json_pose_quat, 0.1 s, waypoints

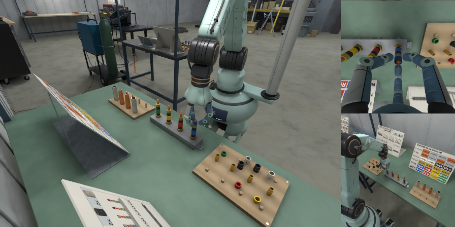R 400 107 117, 1 0 -100, 49 87 0, 26, tips 0 -21 146, 18 10 146, -18 10 146. Base. Camera 833 404 496, -59 -58 -56, -71 70 2
{"arm": {"position": [0.400, 0.107, 0.117], "rotation": [0.006, 0.254, 0.967, 0.001], "gripper": 0.026, "thumb": [0.000, -0.021, 0.146], "index": [0.018, 0.010, 0.146], "middle": [-0.018, 0.010, 0.146]}, "base": [0.000, 0.000, 0.000]}

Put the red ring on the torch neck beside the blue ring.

{"arm": {"position": [0.402, 0.110, 0.143], "gripper": 0.025}, "base": [0.000, -0.001, 0.000]}
